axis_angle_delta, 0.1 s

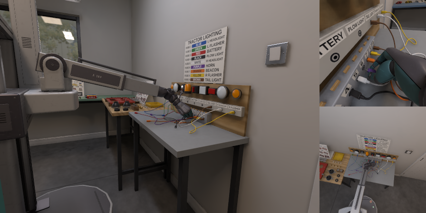R 846 -210 814, 65 0 -76, -14 -98 -13, 0, tips 13 39 122, 16 60 122, 7 33 70, -8 29 64, -18 31 56. Base. Camera 20 -1008 1074, 56 81 -17, 83 -56 2

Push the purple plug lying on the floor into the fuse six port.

position: -0.3 0.1 0.0; thumb: 0.3 1.0 -0.3; index: 0.2 -1.0 -0.3; middle: 0.0 0.0 0.0; ring: 0.0 0.0 -0.1; little: 0.1 0.0 0.1
